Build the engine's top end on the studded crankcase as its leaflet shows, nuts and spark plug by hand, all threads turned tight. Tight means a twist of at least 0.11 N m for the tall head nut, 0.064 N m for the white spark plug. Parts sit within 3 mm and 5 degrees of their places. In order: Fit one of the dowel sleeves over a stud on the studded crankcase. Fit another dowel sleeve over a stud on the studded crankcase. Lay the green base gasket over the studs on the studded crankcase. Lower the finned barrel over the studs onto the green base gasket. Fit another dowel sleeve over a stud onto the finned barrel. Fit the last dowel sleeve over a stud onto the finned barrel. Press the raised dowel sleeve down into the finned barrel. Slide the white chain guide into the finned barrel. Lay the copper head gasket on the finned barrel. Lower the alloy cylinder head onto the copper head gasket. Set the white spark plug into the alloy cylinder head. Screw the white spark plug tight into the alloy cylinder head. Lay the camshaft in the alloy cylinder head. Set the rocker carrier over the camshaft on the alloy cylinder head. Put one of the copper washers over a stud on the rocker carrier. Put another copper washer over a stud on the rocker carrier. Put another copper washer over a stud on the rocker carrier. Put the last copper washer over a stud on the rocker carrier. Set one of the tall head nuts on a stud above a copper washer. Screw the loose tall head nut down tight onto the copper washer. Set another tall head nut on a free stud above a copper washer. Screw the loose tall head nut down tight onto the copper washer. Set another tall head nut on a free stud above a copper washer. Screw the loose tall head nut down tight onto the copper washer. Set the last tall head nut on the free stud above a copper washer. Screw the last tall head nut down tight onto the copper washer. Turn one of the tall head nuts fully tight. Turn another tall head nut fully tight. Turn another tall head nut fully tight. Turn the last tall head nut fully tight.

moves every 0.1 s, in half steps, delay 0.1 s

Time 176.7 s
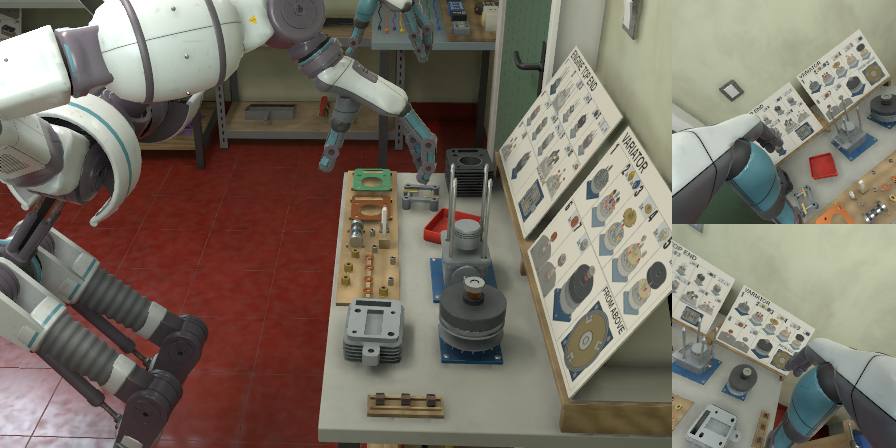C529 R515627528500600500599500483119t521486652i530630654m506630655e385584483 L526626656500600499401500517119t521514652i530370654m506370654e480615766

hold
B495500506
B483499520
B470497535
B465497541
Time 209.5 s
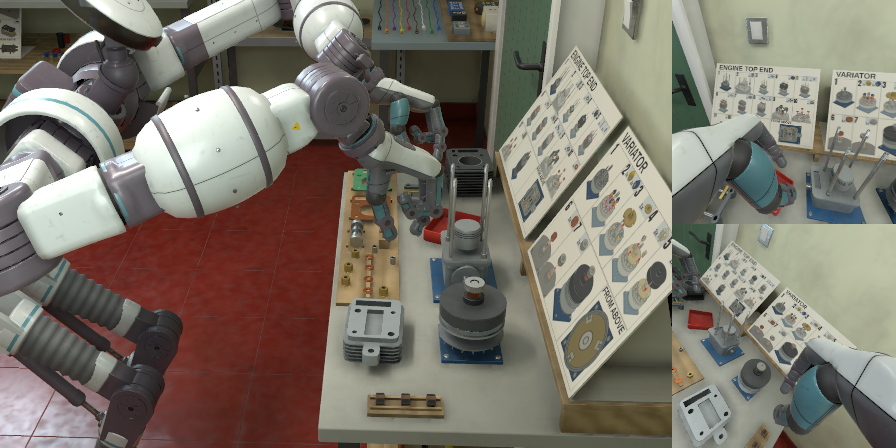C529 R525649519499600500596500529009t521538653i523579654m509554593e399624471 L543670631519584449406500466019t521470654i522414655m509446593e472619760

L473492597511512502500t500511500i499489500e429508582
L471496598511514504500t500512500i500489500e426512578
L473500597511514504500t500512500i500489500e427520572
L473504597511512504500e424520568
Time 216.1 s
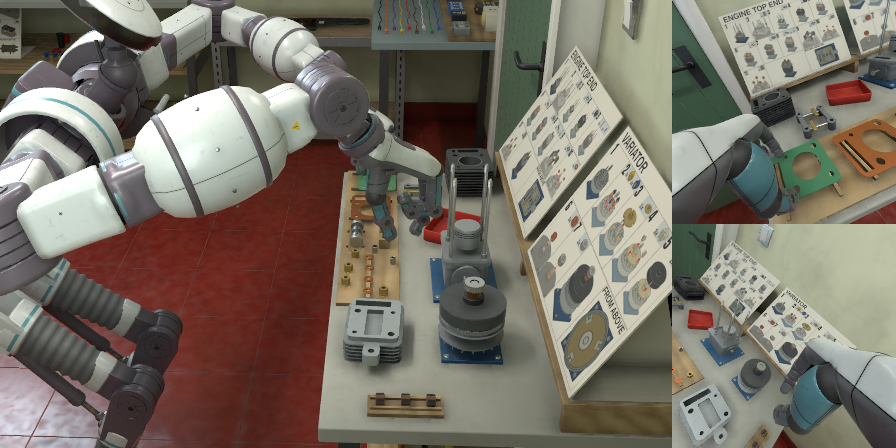C529 R525649519499600500596501529009t521538653i523579654m509554593e398623471 L522713705499597475400500505034t522474653i522393655m509446582e418648804

L502458498m500499498
L502442491e506482499
L505424487e511476496
L510410478e524470487
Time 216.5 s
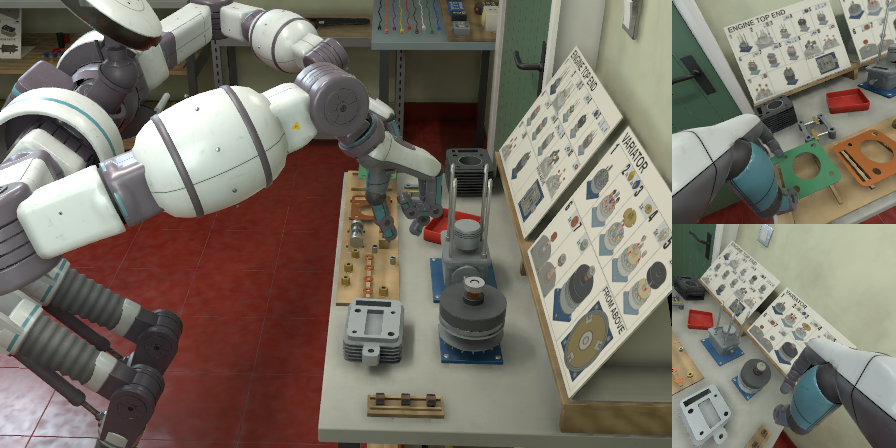C529 R525648519499600500596501529009t521538653i523579654m509554593e398623471 L522702704499597475400500504034t522474653i522394655m509445579e418644804

L512404467e534468485
L518404456e545458479
L522410447
L524414438
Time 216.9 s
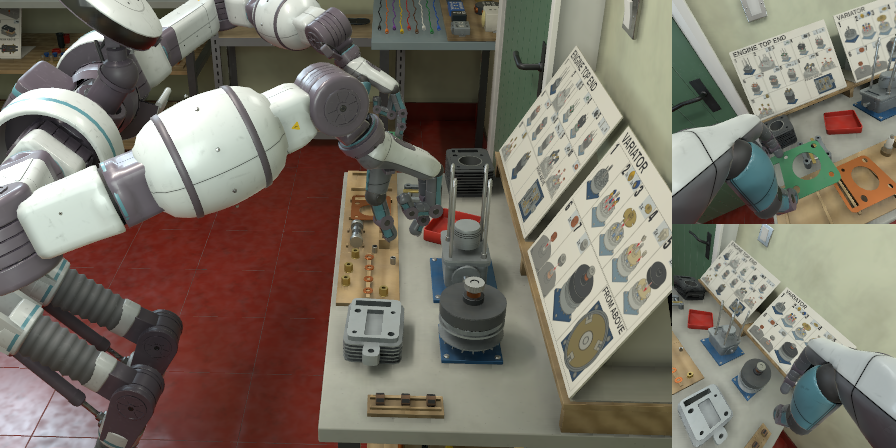C529 R525649519499600500596501529009t521538653i523579654m509554593e399623471 L525684697499597475400500504034t522474653i522394655m509445579e424638801

L525422432
L530428425e570448451
L531436420
L532440416e578472441
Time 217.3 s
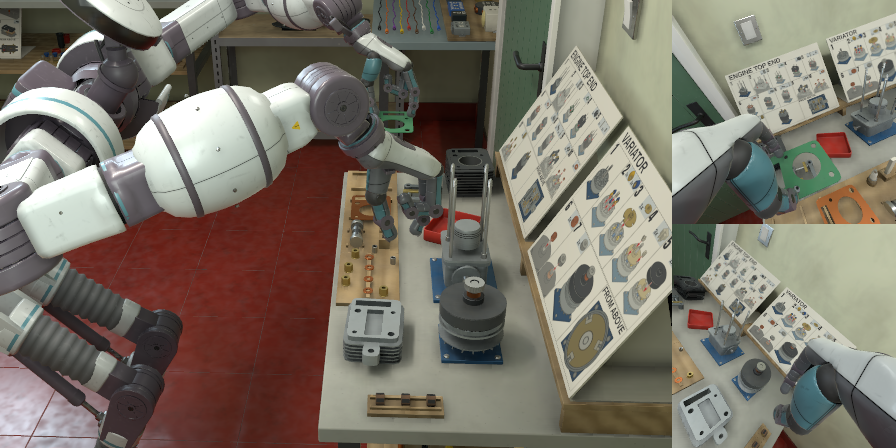C529 R525649519499600500596501529009t521538653i523579654m509554593e399624471 L531665680498597475400499505034t522474653i522394655m509445579e442625789

L533446412
L535454409
L534458407
L536464405e564462424
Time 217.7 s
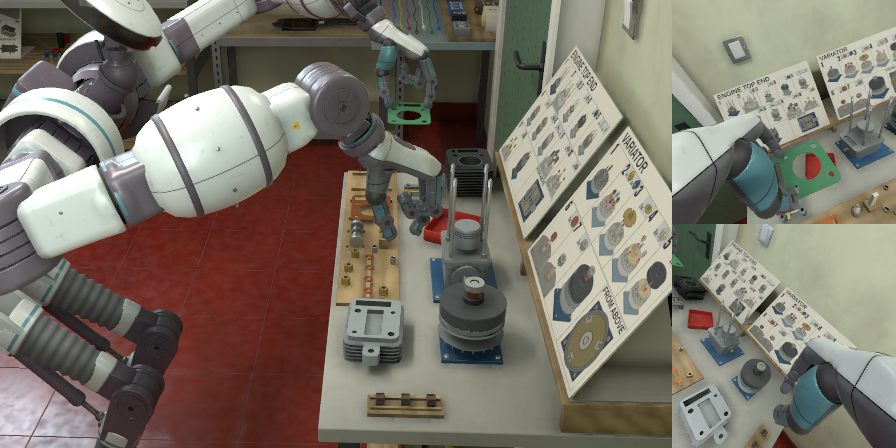C529 R525649519499600500596501529009t521538653i523579654m509554593e399623471 L537655664498597475400499505034t522474653i522394655m509445579e455621778

L536468405e559462421
L537472403e557466417
L537478403e554472414
L539484400e552478412
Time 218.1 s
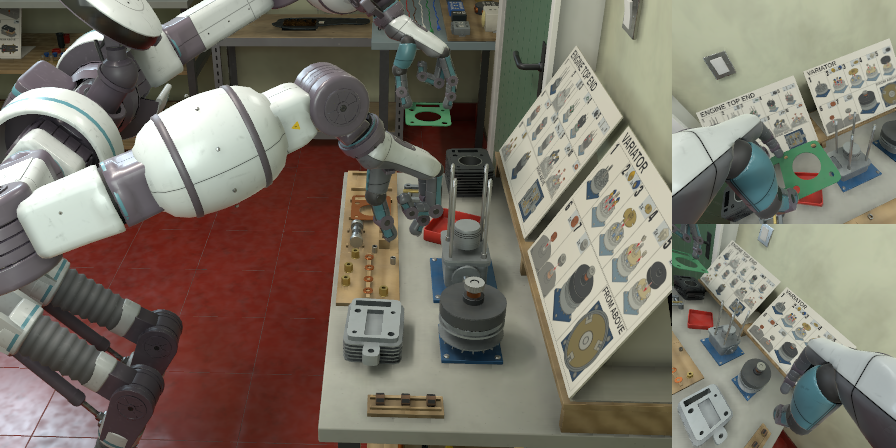C529 R525649519499600500596501529009t521538653i523579654m509554593e399623471 L545648643498597475400499505034t522474653i522394655m509445579e469613761

L539488400e547480411
L537494399e544484407
L537502401e541490408
L535516409e536500417
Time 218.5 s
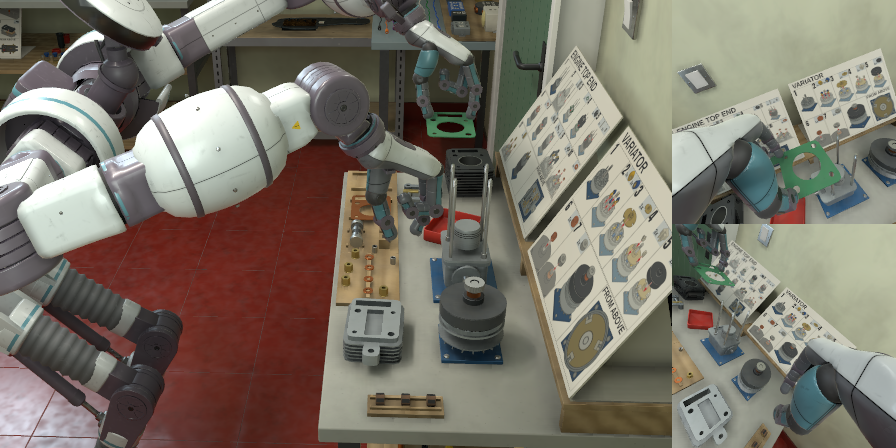C529 R525649519499600500596501529009t521538653i523579654m509554593e399623471 L553645621497597476400499505034t522474653i522394655m509445579e479609740

L531528422e531510430
L520538449e521514455
L513538473
L504522491
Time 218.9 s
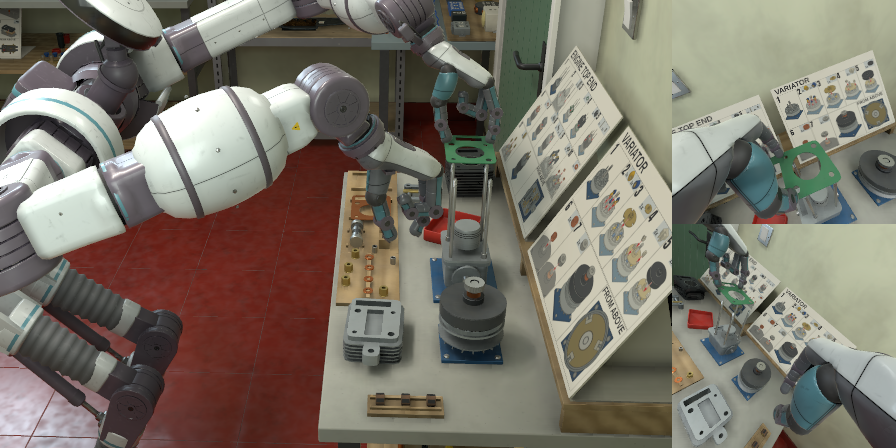C529 R525649518499600500596501529009t521538653i523579654m509554593e399623471 L560652604498597476400499505034t522474653i522394655m509445579e487610724

hold
L500500502
L500500500
hold
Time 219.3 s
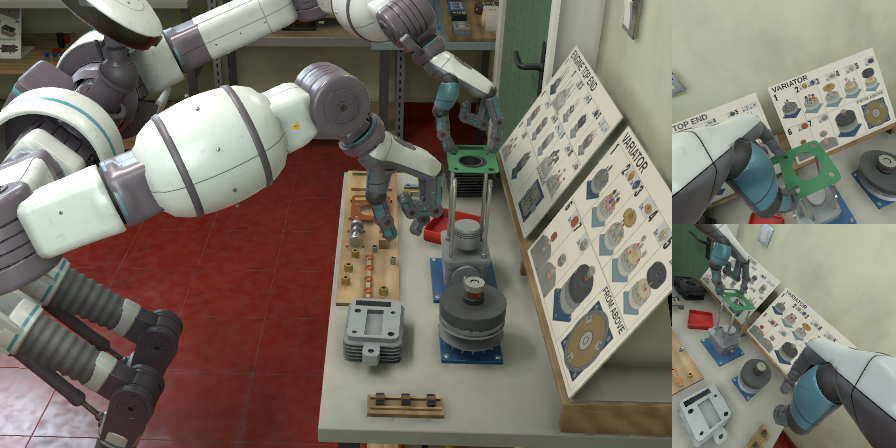C529 R525648519499600500596501529009t521538653i523579654m509554593e399623471 L560654603498597475400499505034t522474653i522394655m509445579e487611724

L500502500
L500506500498500500500
L500508502
L500510502
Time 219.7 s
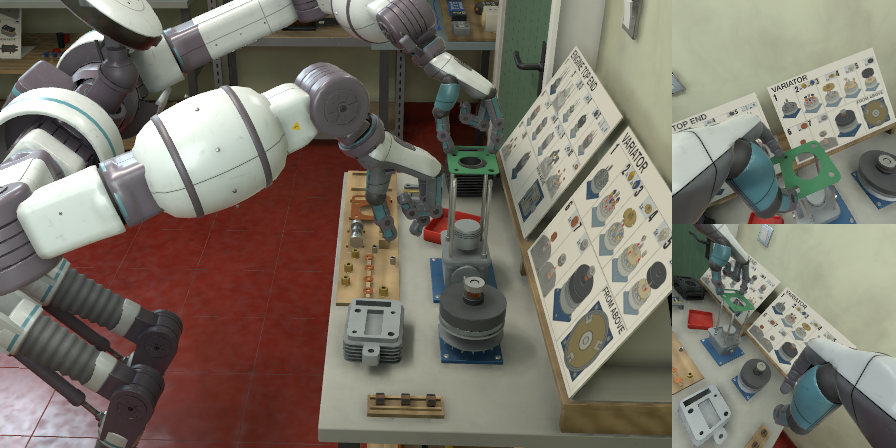C529 R525649519499600500596501529009t521538653i523579654m509554593e398623471 L560654603498597475400499505034t522474653i522394655m509445579e487612724

L500510500
L500512498498500500500
L500512500
L500512500
